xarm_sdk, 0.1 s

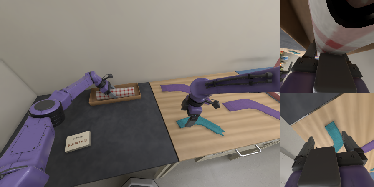R 458 -220 117, 0 0 -100, 100 -1 0, 94. L 688 237 24, 14 -56 -82, 97 25 0, 62. Base. Head 4 46. Camera 131 6 617, 69 5 -72, 7 -100 0
right.set_servo_cartesian([458.1, -219.9, 116.9, -179.9, -0.2, 89.4])
right.set_gripper_position(849)
left.set_servo_cartesian([688.4, 236.7, 24.0, -179.8, 35.2, 104.9])
left.set_gripper_position(563)
base.move(0.0, 0.0, 0.0)
head.move(3.9, 45.9)

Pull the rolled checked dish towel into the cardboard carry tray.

right.set_servo_cartesian([457.9, -220.1, 117.1, -179.9, -0.2, 89.4])
left.set_servo_cartesian([688.6, 236.6, 28.8, -179.9, 34.7, 104.8])
left.set_gripper_position(708)
base.move(0.1, 0.0, 0.0)
